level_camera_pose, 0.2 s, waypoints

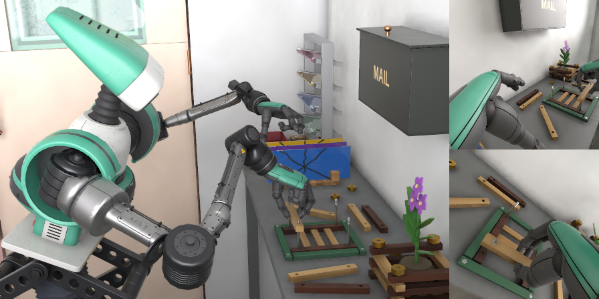R 137 561 1302, 5 100 1, 100 -5 7, 14, tips 16 33 124, 23 62 125, 6 63 125, -10 43 56, -22 42 51. L 136 463 1618, 3 70 -71, -82 42 39, 96, tips 15 12 123, 24 -105 124, 6 -106 125, -10 -40 66, -21 -39 60. Base. Camera 641, -1 29 96, 100 4 0
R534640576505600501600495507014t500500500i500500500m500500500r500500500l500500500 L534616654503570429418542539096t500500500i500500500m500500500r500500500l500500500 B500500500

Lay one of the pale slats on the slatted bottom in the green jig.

R534648576505600501600495507001t500507498i500497499m500498499r500499500l501500500
